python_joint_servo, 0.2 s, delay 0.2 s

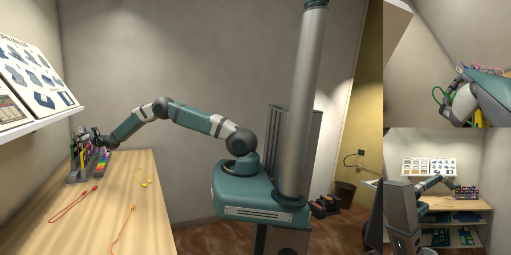R joints 13 65 63 -35 78, 904 -163 224, 91 39 -16, 41 -90 13, 0, tips 17 37 105, 18 57 108, 6 45 63. Torso joints 650. Base. Camera 140 686 501, 15 -97 -20, -99 -16 3
arm.servo_j([0.233, 1.143, 1.097, -0.619, 1.363])
arm.gripper.move(0.000)
arm.move_thumb(0.017, 0.037, 0.105)
arm.move_index(0.018, 0.057, 0.108)
arm.move_middle(0.006, 0.045, 0.063)
torso.move(0.650)
base.move(0.000, 0.000, 0.000)

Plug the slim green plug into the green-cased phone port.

arm.servo_j([0.241, 1.194, 0.969, -0.505, 1.408])
arm.move_thumb(0.019, 0.046, 0.101)
arm.move_index(0.020, 0.046, 0.102)
arm.move_middle(0.006, 0.045, 0.062)
